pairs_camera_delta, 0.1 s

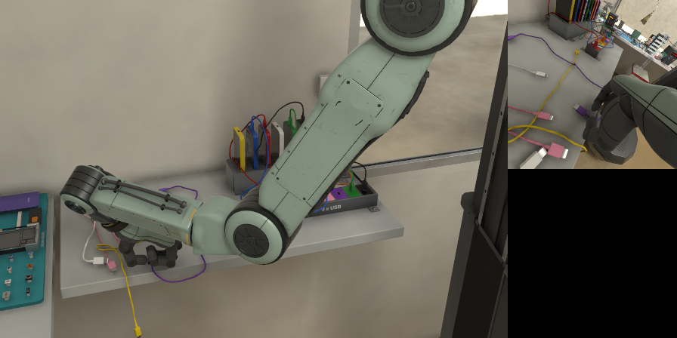R -213 198 1223, -11 81 57, 93 -11 34, 6, tips 22 38 129, 24 74 130, 8 52 90, -13 48 80. Camera 1612, -1 -88 -47

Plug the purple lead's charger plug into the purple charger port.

position x=+1 y=+13 z=+8 rotation rx=-1.2 ry=+2.0 rz=-1.4 grip=-1 thumb thumb_x=+0 thumb_y=+0 thumb_z=+0 index index_x=+0 index_y=-1 index_z=+0 middle middle_x=+0 middle_y=+0 middle_z=+0 ring ring_x=+0 ring_y=+0 ring_z=+0
